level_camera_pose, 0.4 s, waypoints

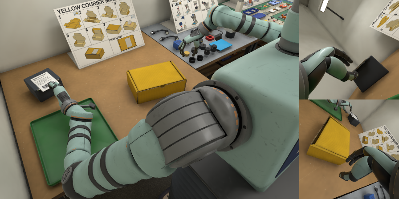R 180 515 789, 0 100 0, -100 0 7, 32, tips 13 17 104, 18 61 106, 3 61 105. L -385 566 594, -65 47 60, 34 88 -32, 28, tips 13 -19 104, 17 -60 105, 4 -60 105. Base. Camera 647, 0 72 69, 100 0 0
R545629447500600500400500507032t500500500i500500500m500500500 L404642399435547560534588468028t500500500i500500500m500500500 B500500500

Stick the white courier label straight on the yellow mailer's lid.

Rt500500501 L395642406435547560534588468028t500499500i500501500m500502500
